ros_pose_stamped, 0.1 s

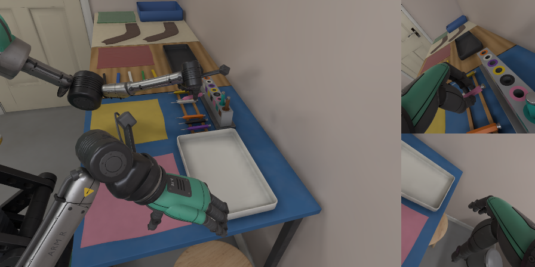R 516 -210 930, 0 0 -100, 100 0 0, 96, tips 15 -12 123, 21 106 124, 4 106 125, -13 107 122, -28 104 102. L 620 338 851, 15 25 -96, 9 -97 -24, 8, tips 15 -34 124, 24 -57 126, 6 -57 126, -10 -40 60, -21 -40 54. Base. Camera 478 -461 1349, 16 75 -64, 98 -17 5
right_pose: {position: {x: 0.5159, y: -0.2101, z: 0.9304}, orientation: {x: -0.707, y: -0.707, z: 0.000, w: 0.001}}
right_gripper: {position: 0.0960}
right_thumb: {thumb_x: 0.0150, thumb_y: -0.0120, thumb_z: 0.1231}
right_index: {index_x: 0.0211, index_y: 0.1056, index_z: 0.1242}
right_middle: {middle_x: 0.0040, middle_y: 0.1063, middle_z: 0.1253}
right_ring: {ring_x: -0.0125, ring_y: 0.1067, ring_z: 0.1216}
right_little: {little_x: -0.0281, little_y: 0.1044, little_z: 0.1022}
left_pose: {position: {x: 0.6205, y: 0.3382, z: 0.8508}, orientation: {x: -0.989, y: -0.034, z: -0.079, w: 0.123}}
left_gripper: {position: 0.0083}
left_thumb: {thumb_x: 0.0146, thumb_y: -0.0337, thumb_z: 0.1243}
left_index: {index_x: 0.0240, index_y: -0.0566, index_z: 0.1259}
left_middle: {middle_x: 0.0062, middle_y: -0.0574, middle_z: 0.1261}
left_ring: {ring_x: -0.0098, ring_y: -0.0398, ring_z: 0.0599}
left_little: {little_x: -0.0211, little_y: -0.0398, little_z: 0.0541}
base: {forward: 0.0000, left: 0.0000, turn_left: 0.000}

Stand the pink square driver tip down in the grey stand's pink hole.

right_pose: {position: {x: 0.5159, y: -0.2102, z: 0.9304}, orientation: {x: -0.707, y: -0.707, z: 0.000, w: 0.001}}
right_thumb: {thumb_x: 0.0149, thumb_y: -0.0120, thumb_z: 0.1231}
left_pose: {position: {x: 0.6304, y: 0.3284, z: 0.8792}, orientation: {x: -0.976, y: -0.015, z: -0.197, w: 0.092}}
left_gripper: {position: 0.0000}
left_thumb: {thumb_x: 0.0157, thumb_y: -0.0422, thumb_z: 0.1227}
left_index: {index_x: 0.0230, index_y: -0.0526, index_z: 0.1248}
left_middle: {middle_x: 0.0066, middle_y: -0.0537, middle_z: 0.1247}
left_ring: {ring_x: -0.0098, ring_y: -0.0408, ring_z: 0.0589}
left_little: {little_x: -0.0208, little_y: -0.0400, little_z: 0.0540}
